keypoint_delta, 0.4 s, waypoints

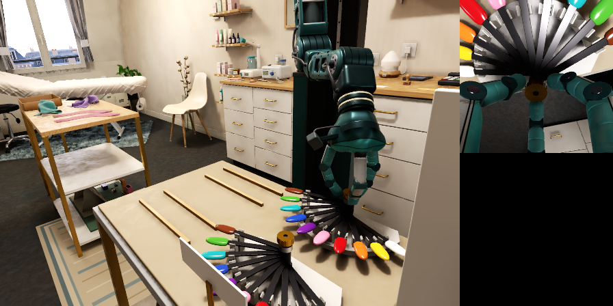R 217 289 511, 0 100 -1, 13 1 99, 30, tips 0 -23 153, 20 12 153, -20 12 153. Base. Camera 377, -2 35 93, 100 6 0

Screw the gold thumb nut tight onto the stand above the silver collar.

R499500499504501524500500480t500506500i495497500m505497500 B500500500
